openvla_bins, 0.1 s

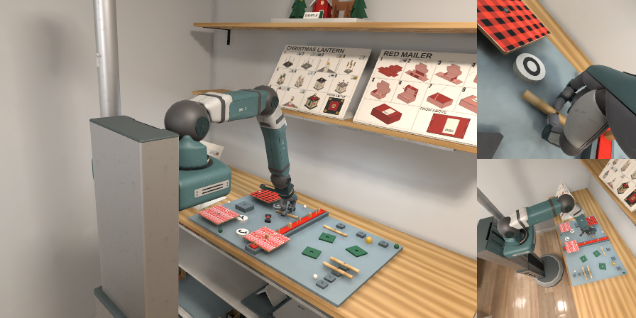R 211 245 1538, -6 95 31, 62 -21 75, 2, tips 18 34 106, 19 56 108, 6 45 64. Base. Camera 1582, 5 -95 -30

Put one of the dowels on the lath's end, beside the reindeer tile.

128 128 128 128 128 128 0 128 128 128 128 128 128 128 128 128 128 128 128
